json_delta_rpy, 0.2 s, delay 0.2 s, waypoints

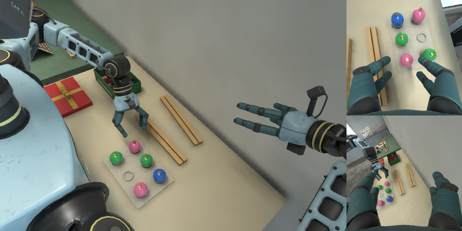R 520 -197 355, 14 88 -45, 91 -29 -30, 112, tips 19 -66 131, 19 66 131, -19 66 131, -19 -66 131. L 333 114 110, -9 -47 -88, -98 20 0, 55, tips 19 36 131, 19 -35 131, -19 -36 131, -19 35 132. Base. Camera 103 -323 743, 46 48 -75, 77 -63 7

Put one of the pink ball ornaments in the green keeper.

{"right": {"position": {"x": -0.1, "y": 0.4, "z": 0.1}}, "left": {"position": {"x": -10.3, "y": -9.6, "z": -7.4}, "rotation": {"roll": -0.4, "pitch": 0.4, "yaw": -0.4}, "thumb": {"thumb_x": 0.0, "thumb_y": -0.6, "thumb_z": 0.0}, "index": {"index_x": 0.0, "index_y": -0.6, "index_z": 0.0}, "middle": {"middle_x": 0.0, "middle_y": -0.1, "middle_z": -0.1}, "ring": {"ring_x": 0.0, "ring_y": -0.1, "ring_z": 0.1}}, "base": {"forward": -0.2, "left": -0.1, "turn_left": 0.0}}
